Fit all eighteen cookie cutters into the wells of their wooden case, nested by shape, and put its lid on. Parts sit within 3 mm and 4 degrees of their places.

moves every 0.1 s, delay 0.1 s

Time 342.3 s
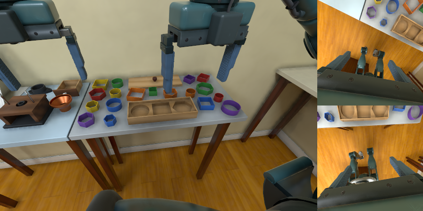C541 R520538308501600500595500532110e585517319 L447538308500600500594500534110e394512264

hold
R500497500 L500497500
R500490500e500491500 L500490500e500491500
R500481500e500482500 L500481500e500482500
R500475500e500476500 L500475500e500476500
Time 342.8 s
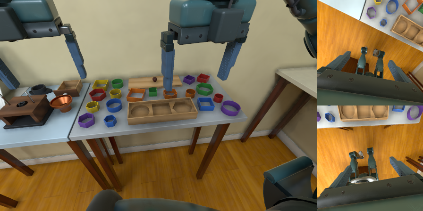C541 R520537308501600500595500532110e585517318 L447537308500600500594500534110e394511264

R500474500e499476500 L500474500e501476500
R500476500e499477500 L500476500e501477500
R500482500e501480500 L500482500e499480500
R500491500e502487500 L500491500e498487500
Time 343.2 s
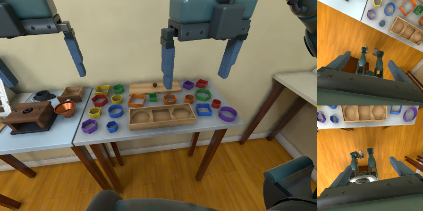C541 R520537308501600500595500532110e585516319 L447536308500600500594500534110e394511264

L500498500
hold
hold
hold
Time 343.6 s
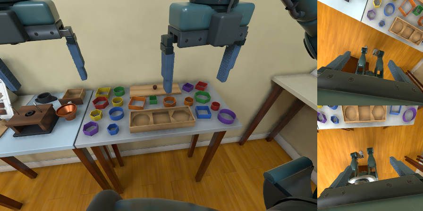C541 R520538308501600500595500532110e585517319 L447537308500600500594500534110e394512264

hold
B505498498
B514494494
B526489488
B537484484
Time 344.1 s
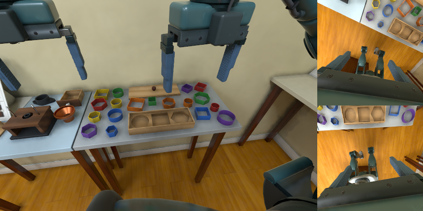C541 R520538308501600500595499532110e585517319 L447537308500600500594500534110e394512264

B548479479
B555476476
B559474474
B560473474
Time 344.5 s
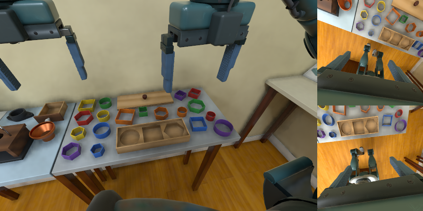C541 R520538308501600500595500532110e585517318 L447538308500600500594500534110e394511264

B560473474
B556475475
B550478478
B542481481
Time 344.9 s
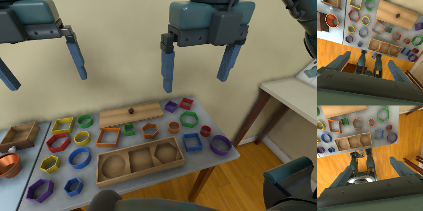C541 R520538308501600499595500532110e585517318 L447538308500600500594500534110e394511263

B533485485
B521490490
B510496496
hold
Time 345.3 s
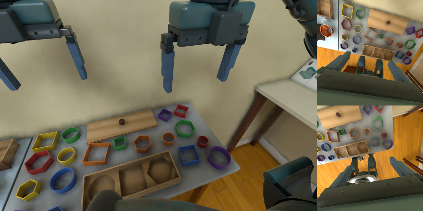C542 R520538308500600499595500532110e585517318 L447538308500600500594500534110e394511263

hold
hold
hold
hold
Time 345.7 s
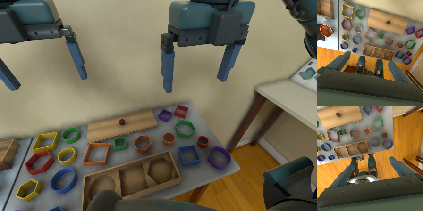C541 R520538308501600500595500532110e585517318 L447537308500600500594500534110e394511264

hold
R502503500500500500460 L500503500500501500460
R506508501500500500460e511500495 L500508501500501500460e498498497
R512516502500500500460e521500489 L499516503500502500460e496498495
R517523503500500500460e529501484 L498523504500504500460e495498493
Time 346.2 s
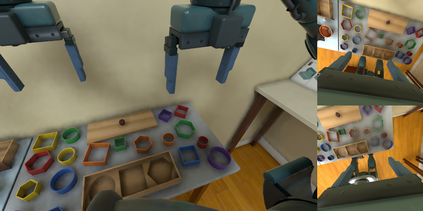C541 R522540308501600500595499532093e590517316 L447540309500600500594500533094e393511263

R521532504500500500460e534506480 L498532505500505500460e494503495
R524538505500500500461e535515480 L498539506500506500462e493511499
R526544505e534524481 L498545506500506500500e493520502
R526549505e532529479 L497549506500506500500e493523504
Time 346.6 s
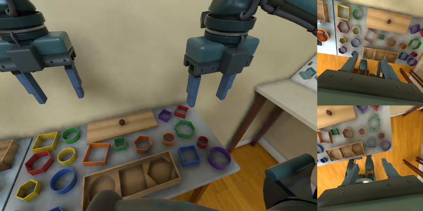C541 R531554310501600500595500532057e603523309 L446554311500600500597500525058e391515262

R526551504e531528477 L497551506500506500500
R526551504501499501500 L497551506500506500500
R526550505 L498550506501506499500
R526550505 L497550506501506499500
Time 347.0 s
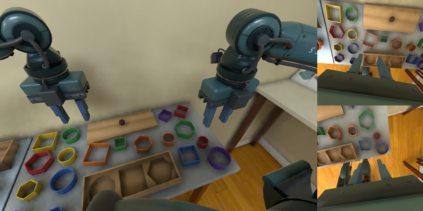C541 R542576312500600500594500533041e616534298 L445575313500600500599500517042e388526264

R526550505 L497551506500506500500
R525549505 L497549506500506500500
R523547504 L498548506500505500500
R519542504 L498543505500504500500
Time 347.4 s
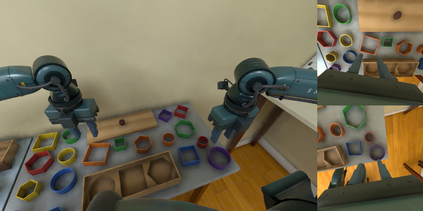C541 R553597313500600500594500534041e623540286 L443596315500600500600500508042e388536265

R514535503 L499536503500503500500
R509528501 L499528502501502500500
R504518500 L500518501
R501511500 L500511500
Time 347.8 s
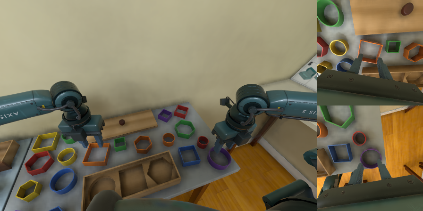C541 R558611314500600500594500534041e624541284 L443610317500600500600500504042e389543266

L500505500
hold
hold
hold
hold
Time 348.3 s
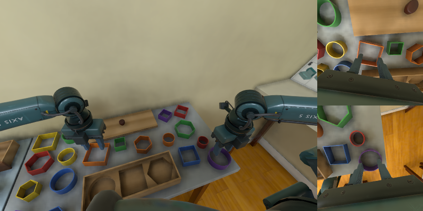C541 R558612314500600500594500534041e624541284 L443612317500600500600500504042e389543266

L499507499
L498514498
L498520498
L499520500
L500518500
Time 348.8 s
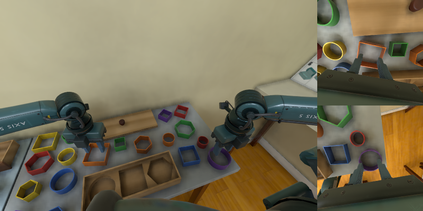C541 R558612314500600500594500534041e624541284 L442618316500600500600500504042e389547266

L500514500500500500516
L500508500
L500504500
R500501500
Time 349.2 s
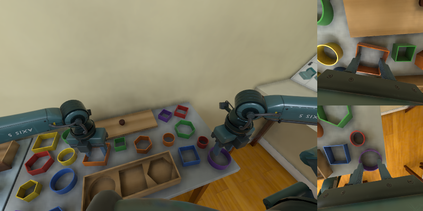C541 R558612314500600500594500534041e624541284 L442623316500600500600500504054e390549266

hold
hold
hold
L500498500
L500493500
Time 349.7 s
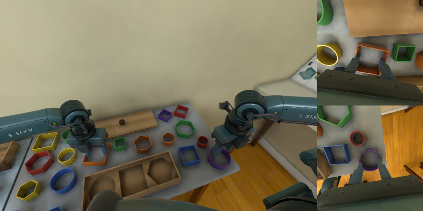C541 R558613314500600500594500534041e624541284 L442623316500600500600500504054e390548266

L500484500
L501477499
L503474498500499500500
L508476495499498500500
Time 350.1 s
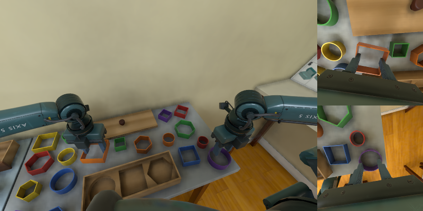C541 R558613314500600500594500534041e624541284 L443615316500600500600500504054e389545266

L517481489499496500500
L527487483500494500500
L536493477500492500500
L543497473500491500500
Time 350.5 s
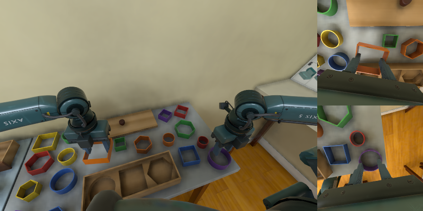C541 R558613314500600500594500534041e624541284 L453608309500600500599500513054e391542269

L545500471500490500500
L546501470500489500500
L541501474500490500500
L535502478500492499500
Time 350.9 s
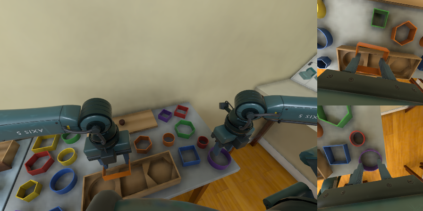C541 R558613314500600500594500534041e624541284 L472609298500600501596500527054e401544276

L524503484499495499500
L515505490499497499500
L507506495
L503505499
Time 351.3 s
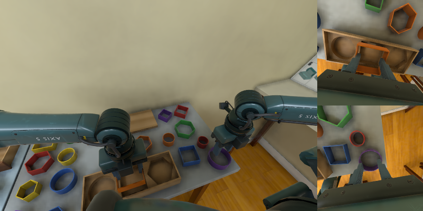C541 R558613314500600500594500534041e624541284 L479610293500600500595500532054e406546280

L500504500500500500500
L500503500
L500502500
hold
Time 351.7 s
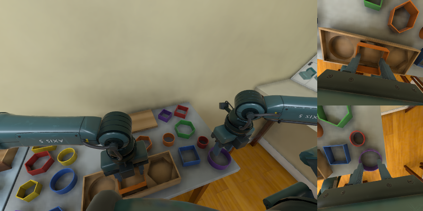C541 R558613314500600500594500534041e624541284 L479612293500600500595500532054e406547280

hold
R501504499 L500502500
R501509497500501500500 L500505500
R501513497 L501507500
R500514499 L501509500
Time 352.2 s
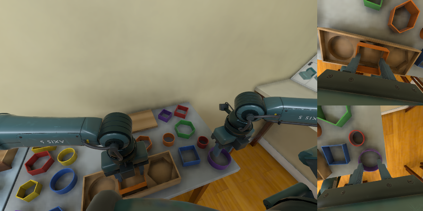C541 R558615313500600500594500533041e624542284 L479613293500600500595500532054e406548280

R500515500 L500512501501499500500
R500514500 L500514501
R500511500 L500513500500500500500
R500509500 L500511500
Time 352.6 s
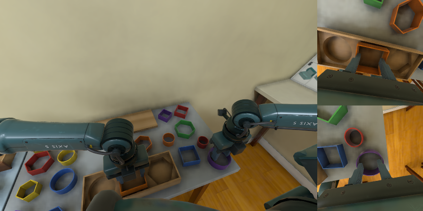C541 R558621313500600500594500533041e624543285 L480618293500600501594499533054e407551280

R500506501 L500507500
R500504500500500500516 L500504500500500500490
R500502500 L500502500500500500490
R500502500 L500500500500500500490
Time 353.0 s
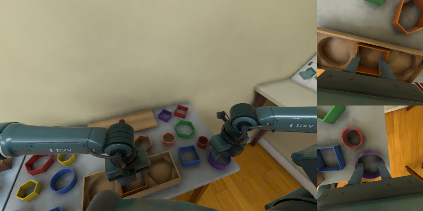C541 R558623313500600500594500533049e623543286 L480621293500600500595500532046e407552280

hold
hold
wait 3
R500497500 L500495500
R500492500 L500489500
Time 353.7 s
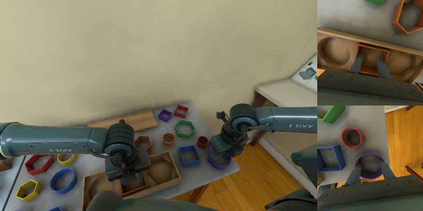C541 R558623313500600500594500533052e623543286 L480621293500600500595500532041e407551280

R500484500 L500481500
R500478499 L498477501500500500494
R497475498 L491478503
R491476497 L483483507
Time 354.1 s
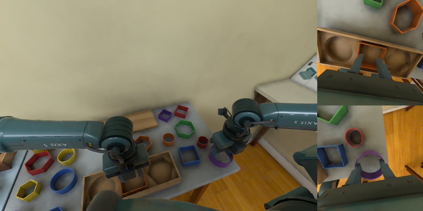C541 R558616313500600500594500533052e624542284 L479613294500600500595499532035e405547279

R479480495 L472491511500501500500
R468487492500501500500 L463497515
R457494488e474504543 L456500517501501500500
R450498486499501500500e462504552 L453500519501501501500
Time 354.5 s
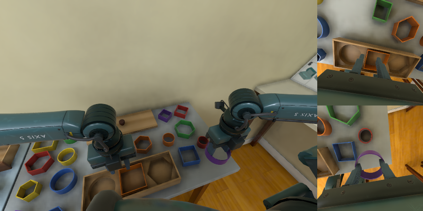C541 R548609310500600500595500532052e618543295 L466609298501600501595499532035e394544271

R447500485499501500500e455506553 L452500519501502501500
R446501485e448508550 L452500519
R446500485500502501500e443508544 L452501519500501500500
R445500485e438507539 L452500519500501500500
